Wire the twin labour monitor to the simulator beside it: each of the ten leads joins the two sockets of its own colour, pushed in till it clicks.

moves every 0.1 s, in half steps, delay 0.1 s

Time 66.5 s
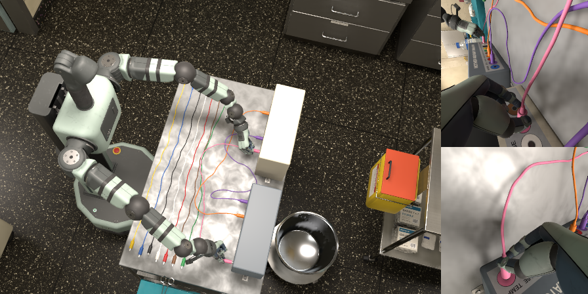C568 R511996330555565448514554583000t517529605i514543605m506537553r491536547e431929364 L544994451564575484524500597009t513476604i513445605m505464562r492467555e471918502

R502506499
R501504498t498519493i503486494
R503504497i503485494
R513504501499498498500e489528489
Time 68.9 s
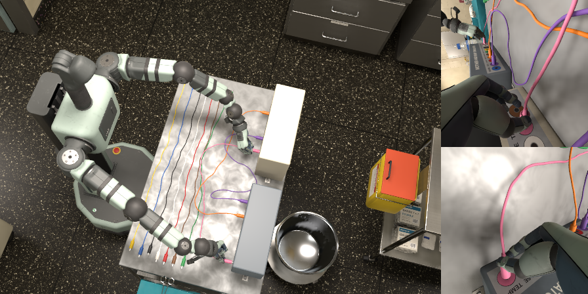C568 R511996329551568448512555583000t518530605i514543605m506537553r491536547e429933364 L543994450565575484524500597009t513476604i513445605m505464562r492467555e470918502

R507510496 B500500500
L507506496
hold
hold
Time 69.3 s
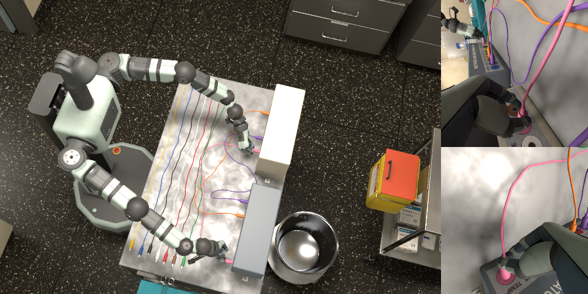C568 R512995329550569448511555583000t517529605i514543605m506537553r491536547e429932364 L544994450564575484524500597009t513476604i513445605m505464562r492467555e470918502

hold
Rt499511497i502492497 L499502498
Rt501500500i500499500 L498504501
Rt500499500i500501500 L496504501
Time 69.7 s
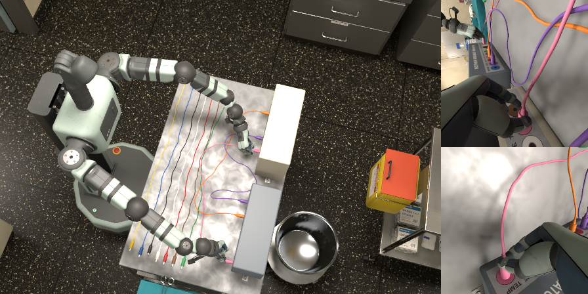C568 R512995329551569448511555583000t518529605i515543605m506537553r491536547e429932364 L543994450564575484524500597009t513476604i513445605m505464562r492467555e470917502

L496502501
Rt498501499i499502500
Rt498500500i499501500
Rt497496499i499505499
